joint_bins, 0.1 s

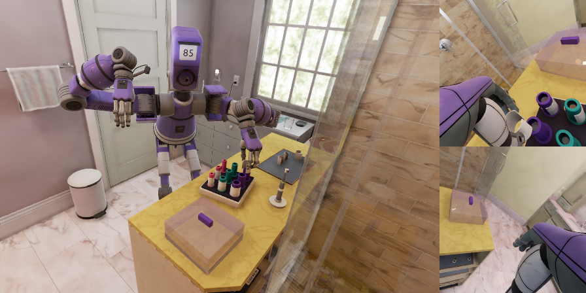R joints 157 67 -65 125 95 -110 63, 419 -251 289, 0 0 -100, 99 -14 0, 96, tips 15 -12 123, 21 106 124, 4 106 125, -13 107 122. L joints 125 49 -66 111 61 -96 62, 585 183 144, 0 0 -100, -99 -13 0, 32, tips 15 -24 124, 24 -71 125, 6 -71 125, -10 -42 56. Torso joints 219. Base. Camera 1283 -199 621, -83 31 -47, 30 95 8

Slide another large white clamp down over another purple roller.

128 128 128 128 128 128 128 255 128 128 128 128 128 128 128 128 128 128 128 128 128 125 127 126 127 128 129 45 128 128 128 128 128 128 128 128 128 128 128 128 128 128 128 128
